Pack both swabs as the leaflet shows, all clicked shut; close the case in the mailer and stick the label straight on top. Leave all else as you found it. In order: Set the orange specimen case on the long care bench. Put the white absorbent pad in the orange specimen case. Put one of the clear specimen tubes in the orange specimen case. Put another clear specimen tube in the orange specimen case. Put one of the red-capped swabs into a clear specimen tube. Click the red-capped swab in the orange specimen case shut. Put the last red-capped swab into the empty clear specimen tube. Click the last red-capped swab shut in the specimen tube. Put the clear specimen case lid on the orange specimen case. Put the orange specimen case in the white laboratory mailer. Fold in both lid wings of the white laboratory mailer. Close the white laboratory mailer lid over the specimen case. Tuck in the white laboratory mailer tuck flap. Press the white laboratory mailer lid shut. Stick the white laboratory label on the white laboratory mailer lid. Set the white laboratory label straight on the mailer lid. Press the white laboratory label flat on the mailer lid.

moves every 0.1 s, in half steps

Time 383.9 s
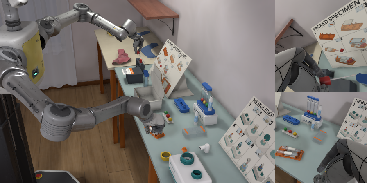C528 R517702529480594528593509536001t516538634i517563636m507547581r489544572e434634450 L499673713489599511440502420005t516464634i518435635m507452568r489454560e406609722

R546554568509486496500 L497498384489506491500e528510487
R546556568509484496500 L496500385489506491500
R547556569511484495500 L496500382490506493500t505478492
R546554568510486493500 L496500385490508493500t505478492
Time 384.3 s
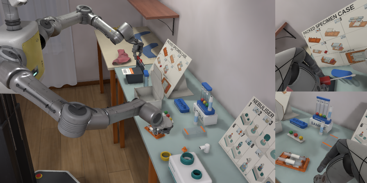C528 R527714544477592533588505547001t516538634i517563636m507547581r489544572e443642467 L499673689496600504437501423005t516464634i518435635m507452568r489454560e410612720

R544550564508486494500 L497498384490508493500t506478492
R539546558506488495500 L496498385489508491500t506478492e549524472
R526534543505492496500e526524585 L496498385489506491500t506478492
R516522526503494498500 L495502387490506493500t506478492
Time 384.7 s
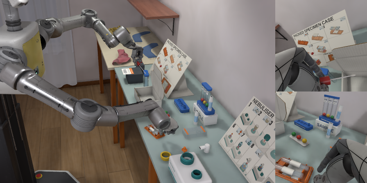C528 R534722555476591535584501554001t516538634i517563636m507547581r489544572e450650485 L499674669502600498433500426005t516464634i518435635m507452568r489454560e419616716

R508506511 L495516390489508491500t506478492
L495534397489508491500t506478492i502521492
L495554407487508489500t506478492
L495568417487508489500t507478492
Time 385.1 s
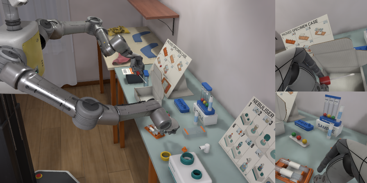C528 R535723557476591535583500555001t516538634i517563636m507547581r489544572e451650489 L499682645509599489429499430005t516464634i517435635m507452568r489454560e427627709

L494578420487510489500t507478492i504520492
L495580422489510488500t507478492
L494582420488510487500t506478492e512574462
L494582420488508487500t506478492i502521492e508574460
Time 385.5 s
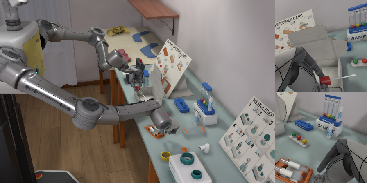C528 R535723557476591535583500555001t516538634i517563636m507547581r489544572e451650489 L499699628516597480424499435005t516464634i518435635m507452568r489454560e430642701

L493582421486508488500t507478492e504574458
L494582423486508488500t507478492e500572456
L495578425488510487500t507478492i504520492
L495570432489508488500t507478492
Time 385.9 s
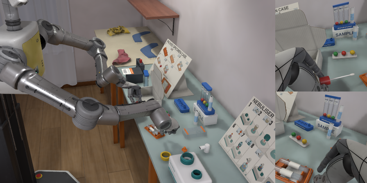C528 R536723556477591535583500555001t516538634i517563636m507547581r489544572e451650489 L499715612522593471420500440005t516464634i517435635m507452568r489454560e431657692

L494556447491506491500t507478492
L497536465494504495500t507478492
L498516484t507478492i502521492
Lt507478492
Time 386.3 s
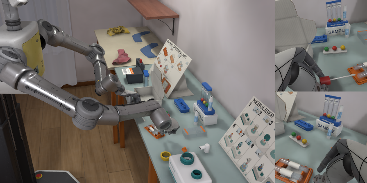C528 R536723556476591535583500555001t516538634i517563636m507547581r489544572e451650489 L499722605524591467419501442005t516464634i517435635m507452568r489454560e430665687

L497500500t507478492
L497498500499500498500t507478492i503520492
Lt507478492
L498498501t507478492
Lt507478492
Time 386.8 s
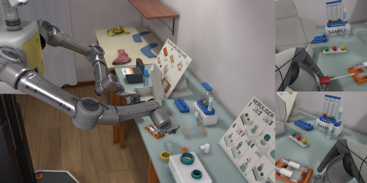C528 R536723556476591535583500555001t516538634i517563636m507547581r489544572e451650489 L499722605525591467419501442005t516464634i517435635m507452568r489454560e429665687

Lt507478492
Lt507478492
R496496498 L498498501t507478492
Lt507478492
Lt507478492
Lt507478492
Lt507478492
R496500501 L499500498t507478492
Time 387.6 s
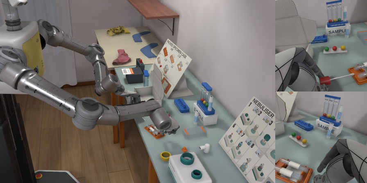C528 R535723556476591535583500555001t516538634i517563636m507547581r489544572e450650489 L499722605525591467419501442005t516464634i517435635m507452568r489454560e429665687

R496504501 L500504497t507478492
R494512502 L500510497503500500500t507478492
R494520505 L501516494t507478492e511500487
R492524506 L503516493503500500500t507478492e511500487
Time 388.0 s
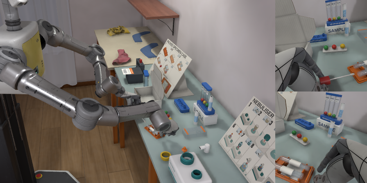C528 R535726557476591535583500555001t516538634i517563636m507547581r489544572e450652490 L499725605524592468419501442005t516464634i517435635m507452568r489454560e430666686

R490522507 L504514492t507478492
R490514510 L503510490t507478492
R490506510 L505504489497500500500t507478492
R491502509 L505502486t507478492
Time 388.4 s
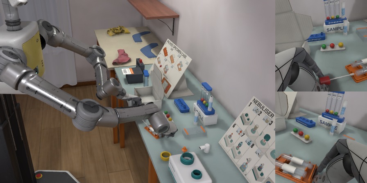C528 R534730559476591535583500555001t516538634i517563636m507547581r489544572e450654492 L501727603524591467419501442005t516464634i517435635m507452568r489454560e431667683

R492500506 L507502485496500498500t507478492
L509504481495500496500t507478492
L510506480491500494500t507478492
L512508476490500493500t507478492
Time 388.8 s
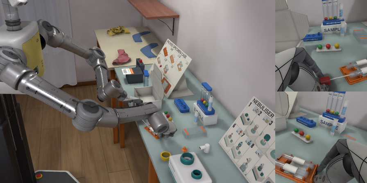C528 R533730559476591535583500555001t516538634i517563636m507547581r489544572e450654492 L503729599527589463419500442005t516464634i517435635m507452568r489454560e431669681

L514508475491500494500t507478492
L516504471493500493500t507478492
L518502470494500495500t507478492
L517502468t507478492e516504471
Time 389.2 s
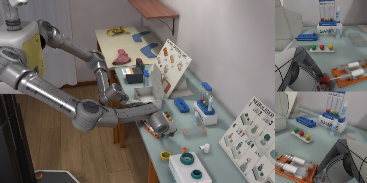C528 R533730559476591535583500555001t516538634i517563636m507547581r489544572e450654492 L507730593530586459419500442005t516464634i517435635m507452568r489454560e431672676

L516498471499500498500t507478492e519498472
L514498475499500498500t507478492
L510500480499500498500t507478492
L508498484t507478492
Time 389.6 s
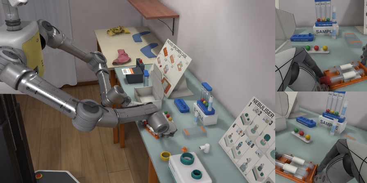C528 R533730559476591535583500555001t516538634i517563636m507547581r489544572e450654492 L510730588530586458419500442005t516464634i517435635m507452568r489454560e434673671

L505498489499500498500t507478492
L501498494t507478492
L499498498t507478492
Lt507478492
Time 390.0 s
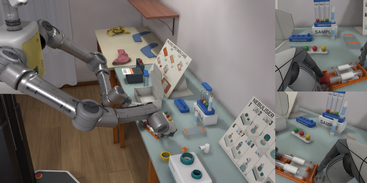C528 R533730559476591535583500555001t516538634i517563636m507547581r489544572e450654492 L511730587531585458419501442005t516464634i517435635m507452568r489454560e434673670

Lt507478492
Lt507478492
Lt504489497i502510497
Lt500501500i500501500
Li500499500
hold
Lt500500499i500499500
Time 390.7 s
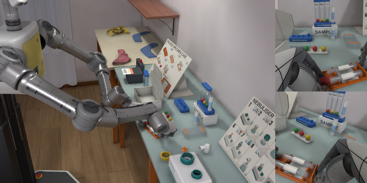C528 R533730559476591535583500555001t516538634i517563636m507547581r489544572e450654492 L511730587531585458419501442008t516466634i517433636m507452568r489454560e434673670

hold
Lt499504500i499496500m500500501r500500501
Lt499506500i499494499m500500502r500502505
Lt499505501i500496500m500501508r500501506
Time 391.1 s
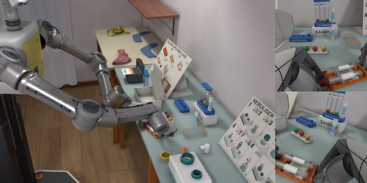C528 R533730559476591535583500555001t516538634i517563636m507547581r489544572e450654492 L511730587531585458419501442013t515469634i516429635m507452569r489454562e434673670

Li500498500m500501505r500501506
Lm500503505r500501506
Lt500499500m499501504
Lr500501503
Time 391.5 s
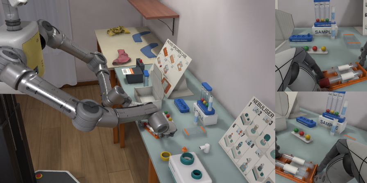C528 R533730559476591535583500555001t516538634i517563636m507547581r489544572e450654492 L511730587531585458419501442015t515472634i516427635m507455576r489456570e434673670

hold
Lm500499502r500500501
hold
L495498504m500499502
L491496511m500499502
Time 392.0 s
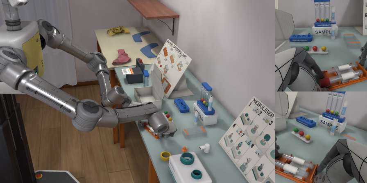C528 R533730559476591535583500555001t516538634i517563636m507547581r489544572e450654492 L511730587531585458419501442015t515471634i516427635m507453579r489456571e434673670

L486496515
L479498515497502500500
L474500509496504498500
L473500497492506496500e488504514
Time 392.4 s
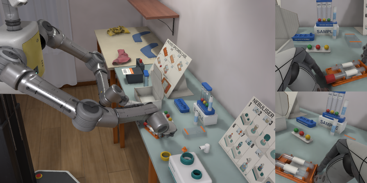C528 R533730559476591535583500555001t516538634i517563636m507547581r489544572e450654492 L507730589531584456418500443016t515471634i516427635m507453580r489456571e431674674

L479500488494504495500
L487500482495504496500
L498500480
L506500481
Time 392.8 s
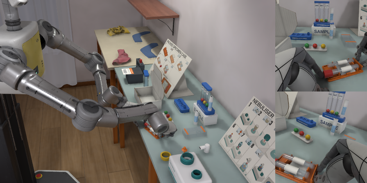C528 R533730559476591535583500555001t516538634i517563636m507547581r489544572e450654492 L505730586532582452416500445016t515471634i516427635m507453580r489456571e430675674

L507498483
L507498485
L506498488
L506498488
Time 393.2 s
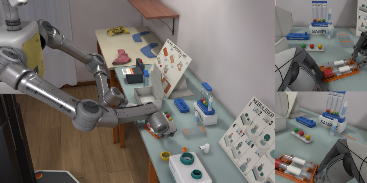C528 R533730559476591535583500555001t516538634i517563636m507547581r489544572e450654492 L507730583531582452416500445016t515471634i516427635m507453580r489456571e431675671

L506496488
L508496487
L507496485
L507496483e513496483
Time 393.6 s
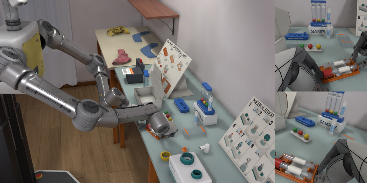C528 R534730558477591535584500555001t516538634i517563636m507547581r489544572e450654492 L509730581531582453417500445016t515471634i516427635m507453580r489456571e432676669

Ri500501500 L507496483i501501500e513496483
L506496484e509498486
R491500514503500500500 Le506498488
R489500515
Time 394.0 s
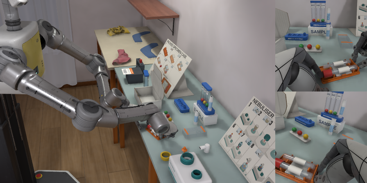C528 R534730557477591535584500555001t516538634i517563636m507547581r489544572e450654492 L509730581532583454417500444016t515471634i516427635m507453580r489456571e433675668

L498496494
L494498502
L490496510i501502501
L486496518
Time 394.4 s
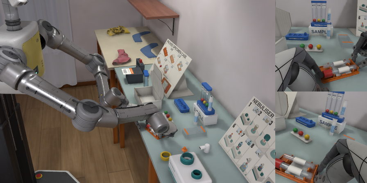C528 R534730559477591535583500555001t516538634i517563636m507547581r489544572e449654492 L508730582532582453417500445015t515471634i516427636m507453580r489456571e432675669

L482492523
L482486526
L484482522i500500499
L487482517i499499499e500488520
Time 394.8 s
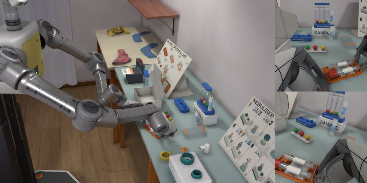C528 R533730559477591535584500555001t516538634i517563636m507547581r489544572e449655492 L505727587532582452416500445015t515471634i517429636m507453580r489456571e430674675

L493488510e504490512
Le504494505
L497498500
hold
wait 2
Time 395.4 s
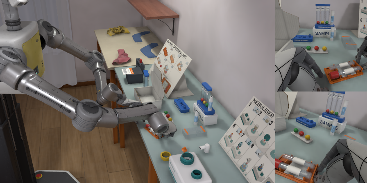C528 R533730559477591535584500555001t516538634i517563636m507547581r489544572e449655492 L504726588531582452416500445015t515471634i516428635m507453580r489456571e430673677

L500502497
L503508493
L503514488
L506516484500498500500
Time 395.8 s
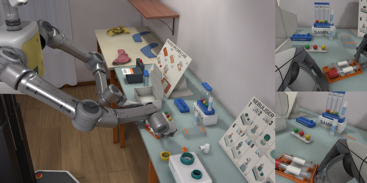C528 R533730559477591535584500555001t516538634i517563636m507547581r489544572e449655492 L505729586531582452416500445015t515471634i516428635m507453580r489456571e430674675

L507510483
L510504483
L508500484
L508498487
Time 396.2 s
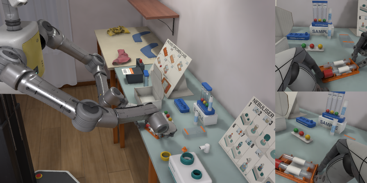C528 R533730559477591535584500555001t516538634i517563636m507547581r489544572e449655492 L507730583532582453417500445015t515471634i516428635m507453580r489456571e431676671

L506498488
L506498488
L507498485e511496485
L507496483e513496483
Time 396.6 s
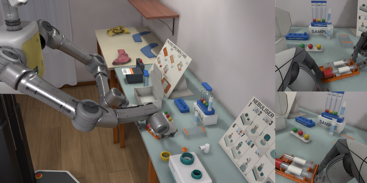C528 R534730558477591535584500555001t516538635i517563636m507547581r489544572e449654492 L508730581532582453417500444015t515471634i516428635m507453580r489456571e432676669

Ri500499500 L508496480e512498482
L508498480i501499501e510500483
L508498480e510498483
L506496481
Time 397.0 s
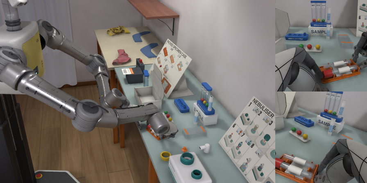C528 R535730557478591535584500554001t516538634i517563636m507547581r489544572e449654491 L510730580532583454418501443015t515471634i516428635m507453580r489456571e434675667

hold
L502498486
L496498495
L491498504i501499501
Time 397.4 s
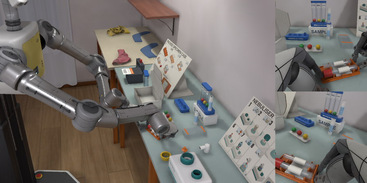C528 R534730557478591535584500555001t516538635i517563636m507547581r489544572e449654491 L509730580532583454418500443015t515471634i516427636m507453580r489456571e434675667

Ri500500499 L488498514
L484496519
L482490523i501500500
L482482526
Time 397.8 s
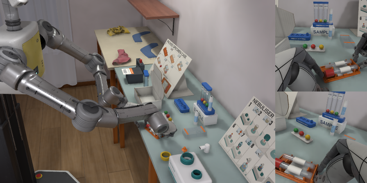C528 R533730559477591535584500555001t516538635i517563635m507547581r489544572e449655492 L506729584532582453417500444016t515471634i517426636m507453580r489456571e431675672

Ri500501501 L484480522e496486525
L488484514i499501499e500488517
L495490506e503492508
hold
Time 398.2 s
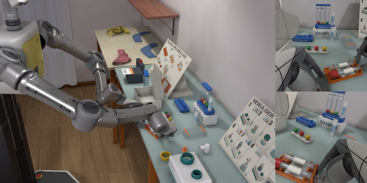C528 R533730559477591535584500555002t516538635i517564636m507547581r489544572e449655492 L504726587532582453417500444015t515471634i516428635m507453580r489456571e430673676

hold
hold
L497498500
hold
hold
L497498500
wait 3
L498484501t500501500i500499500
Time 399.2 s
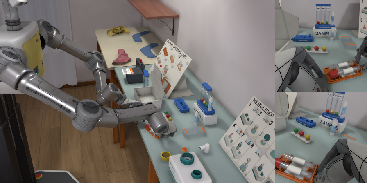C528 R533730559477591535584500555002t516538635i517564636m507547581r489544572e449655492 L504726587532582453417500445015t515471634i516428635m507453580r489456571e430673676

L497468507
L498452524506502501500
L500444544512504503500e517450537
L502440568516504506500e517434552
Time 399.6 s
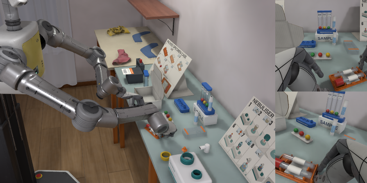C528 R533730559477591536584500555002t516538635i517564636m507547581r489544572e449655492 L504716594530585457416502446016t515472634i516427635m507453580r489456571e432668681

L500446586520506508500e509428560
L500450596524506510500e502424565
L503450599526506508500e499422560
L501450598526506508500e495420558
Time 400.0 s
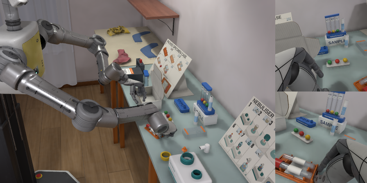C528 R533730560477591535584500555002t516538635i517564636m507547581r489544572e449655492 L504707614523592470414506450016t515472634i516427635m507453580r489456571e432653694

L503450596526508508500e490422554
L501452598524506510500e486422549
L501452598524506510500e483424544
L500450596526506508500e480426541
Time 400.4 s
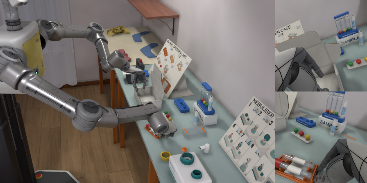C528 R533730560477591535584500555002t516538635i517564636m507547581r489544572e449655492 L504697635516598486411508455016t515472634i516427635m507453580r489456571e428636705

L502452595525506507500e479432535
L502450595523506508500e475432533
L502452595524506510500e475436528
L500452596526506508500e473442524
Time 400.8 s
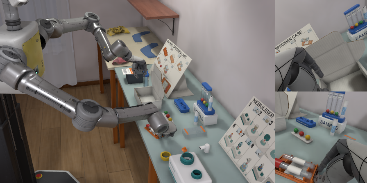C528 R533730560477591535584500555002t516538635i517564636m507547581r489544572e449655492 L504688656510599502408510461016t515472634i516427635m507453580r489456571e422622713

L501454593525506507500e474448521
L502456595525506507500
L500464596524506510500
L500476596526506508500
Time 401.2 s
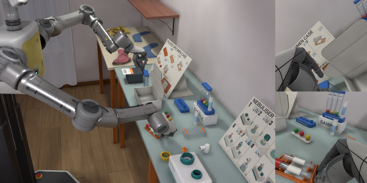C528 R533730560477591535584500555002t516538635i517564636m507547581r489544572e449655492 L504680677504598519406510467016t515472634i516427635m507453580r489456571e414611718

L501494598525506507500
L501510600526506508500
L499518602526506508500e484492509
L499522602527506507500e489496505
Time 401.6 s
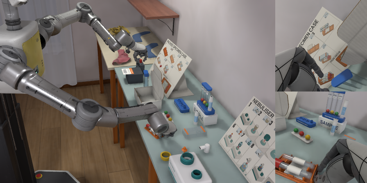C528 R533730560477591535584500555002t516538635i517564636m507547581r489544572e449654492 L505682700499593536404510474016t515472634i516427635m507453580r489456571e409608721

L501520600526508506500
L501522600526508508500
L499520602526506508500
L499522602526506506500
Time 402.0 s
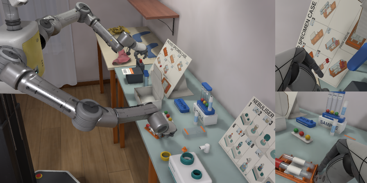C528 R533730560477591535584500555002t516538635i517564636m507547581r489544572e449655492 L505686719496586551402508480016t515472634i516427635m507453580r489456571e406609722

L499522602526506506500
L500522603527508507500e504514499
L499522602526508508500
L499522602525508507500
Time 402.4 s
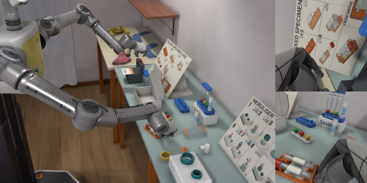C528 R533730560477591535584500555002t516538635i517564636m507547581r489544572e449655492 L505692745494573568401504486016t515472634i516427635m507453580r489456571e406611722

L498524600526506506500
L500522596526506506500
L499520587524506505500
L498514566518506504500
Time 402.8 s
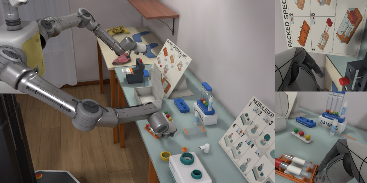C528 R533730560477591535584500555002t516538635i517564636m507547581r489544572e449655492 L505696765493560580400501491016t515472634i516427635m507453580r489456571e407617722

L499508543511504502500e514518492
R496496498 L498502518
hold
hold
